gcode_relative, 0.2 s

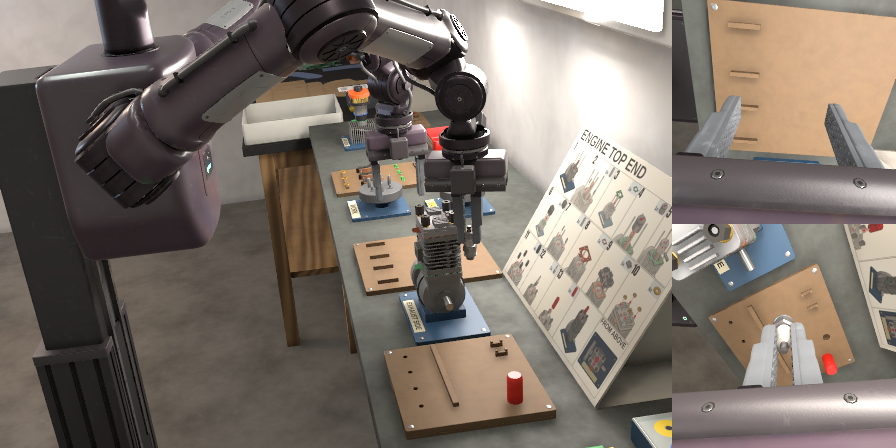R 503 -106 182, 0 0 -100, 94 -35 1, 10. L 454 254 128, 0 0 -100, 100 1 0, 69. Base. Camera 278 -1108 630, 3 93 -38, 99 -8 -11

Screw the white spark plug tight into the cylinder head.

T1 G91 G1 X-6.7 Y25.7 Z24.6 A-0.1 B0.0 C20.8 S0.4
